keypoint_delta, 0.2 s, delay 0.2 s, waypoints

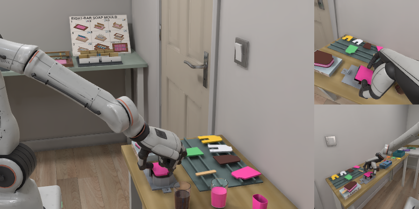R 10 621 1170, -5 95 32, 98 -2 22, 30, tips 23 31 157, 23 102 157, 9 65 89, -15 61 79, -31 60 72. Base. Camera 1538, 0 33 95, 100 0 0

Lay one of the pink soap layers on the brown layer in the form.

R500500501516500502485501495t501507497i501494498m500499501r500500500l501500500 B500500500
